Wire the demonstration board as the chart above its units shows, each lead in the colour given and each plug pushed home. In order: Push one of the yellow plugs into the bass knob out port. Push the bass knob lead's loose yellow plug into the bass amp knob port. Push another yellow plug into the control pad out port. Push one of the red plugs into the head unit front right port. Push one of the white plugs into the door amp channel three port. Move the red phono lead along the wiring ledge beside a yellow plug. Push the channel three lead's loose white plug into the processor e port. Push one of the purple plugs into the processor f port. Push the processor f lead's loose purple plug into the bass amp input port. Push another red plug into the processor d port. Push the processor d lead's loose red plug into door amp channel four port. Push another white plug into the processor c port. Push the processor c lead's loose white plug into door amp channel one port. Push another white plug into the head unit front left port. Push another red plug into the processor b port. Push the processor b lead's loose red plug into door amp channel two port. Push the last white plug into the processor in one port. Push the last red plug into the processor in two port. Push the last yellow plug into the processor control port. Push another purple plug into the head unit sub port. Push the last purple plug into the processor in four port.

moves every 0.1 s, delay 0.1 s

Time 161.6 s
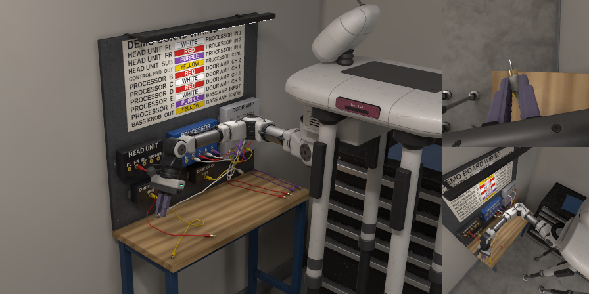C522 R450741688478591464414499551011e532690768

R495500492
R494500490
R493500488
R493500487
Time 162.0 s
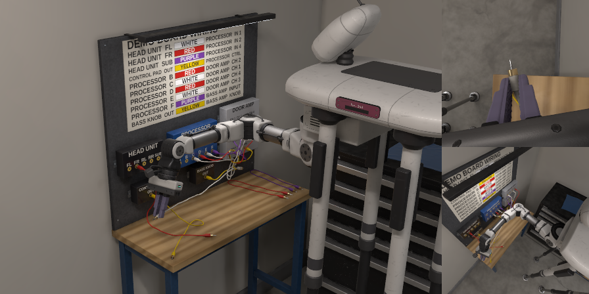C522 R448741685478591464414500551011e529689766

R493500487
R492500487
R492500486
R492500486e489496491
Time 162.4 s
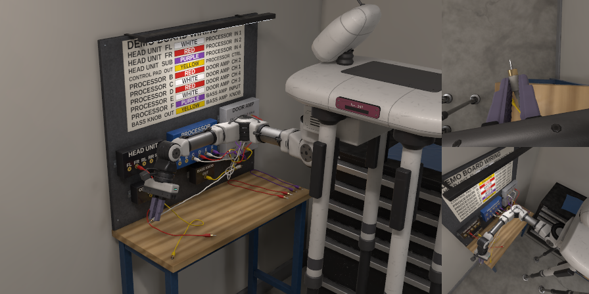C522 R445741679478591464414499551011e523689761

R492501486
R493500486
R493500486
R492500487
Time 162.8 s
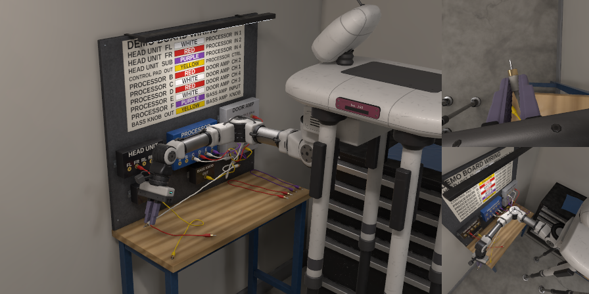C522 R442741674478591464414500551011e520688758

R493500487
R494500489
R495500491
R497500495
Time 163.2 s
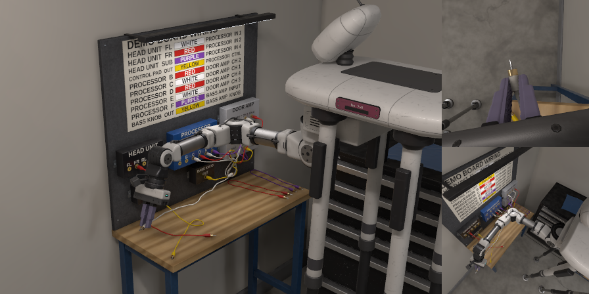C522 R439741669478591464414499551011e516688754

R498500498
hold
hold
hold
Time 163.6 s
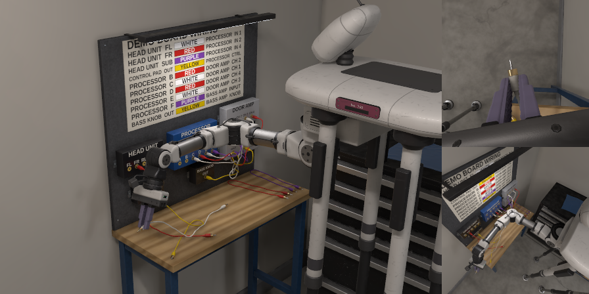C522 R438741667478591464414499551011e515689753

hold
R498493498500503500500
R496483495500505500500
R492471492500508500500e491480491
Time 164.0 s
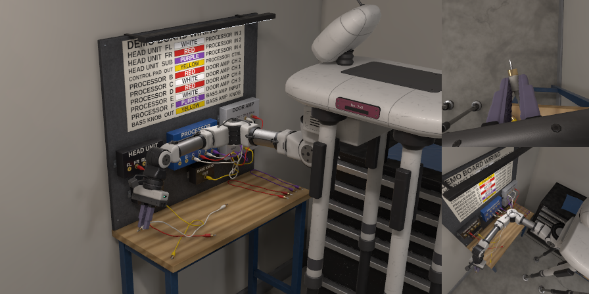C522 R438739667477591464415499553011e514687752

R490462491500513499500
R489453495500520500500
R490451503500527500500e498462494
R494458518500534500500
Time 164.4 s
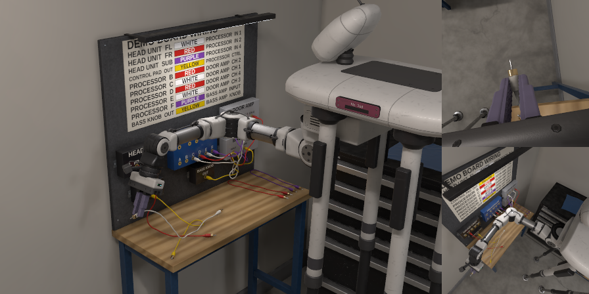C522 R434725664471591469426500567011e511679749

R499469531500539500500
R501480542500541500500
R502489546500541500500e515477511
R503499550500541499500e514482510
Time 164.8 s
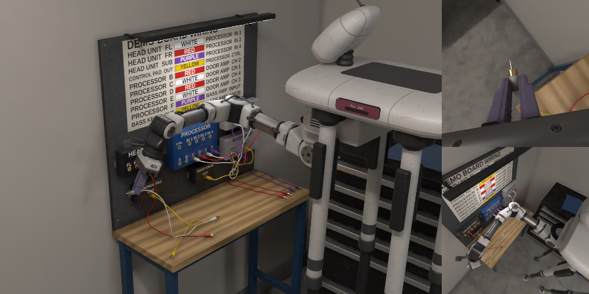C522 R433711676459590488471499596011e515665751

R502506553500541499500e512488509
R499511556500541500500e508496507
R495512557500540500500e504499504
R492512551500535500500e501500501
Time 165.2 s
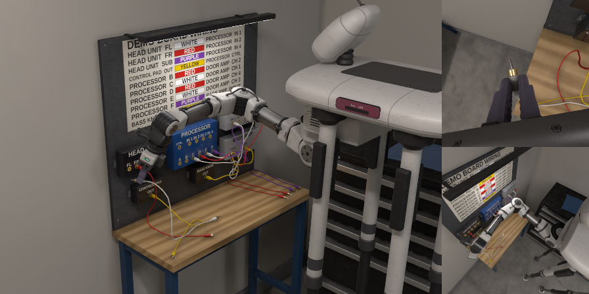C522 R433712698459590513530500596011e520660755

R490510544500528500500e498500498
R490507531500520500500e496502497
R493505520501513500500
R496503509
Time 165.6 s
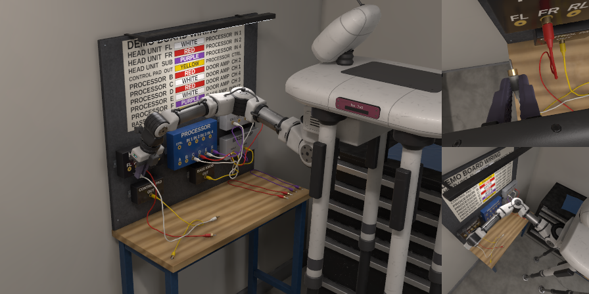C522 R430716717468591528566500575011e520660755

hold
R500500501500500500500
hold
hold
R499500502
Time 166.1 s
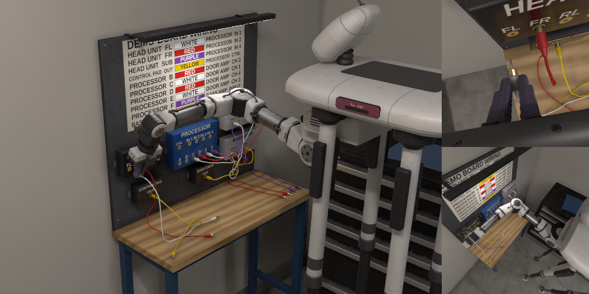C522 R429717719470590530570500571011e519661755

R498500505
R498500510499500500500
R497500513
R495501513
